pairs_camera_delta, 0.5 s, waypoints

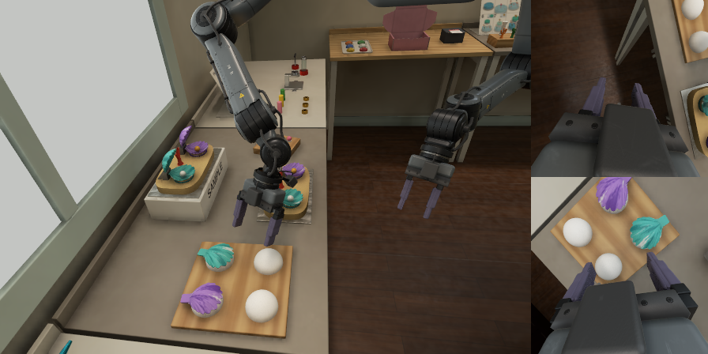R -31 133 790, -25 93 26, -77 -36 53, 94. L 359 76 770, -30 94 14, -85 -33 40, 49. Base. Camera 690, -8 -80 -60

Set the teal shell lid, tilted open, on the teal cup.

R: position x=-81 y=+34 z=+24 rotation rx=-4.4 ry=+19.8 rz=+22.0 | L: position x=+0 y=+0 z=+0 | base forward=+0 left=+0 turn_left=+0.0
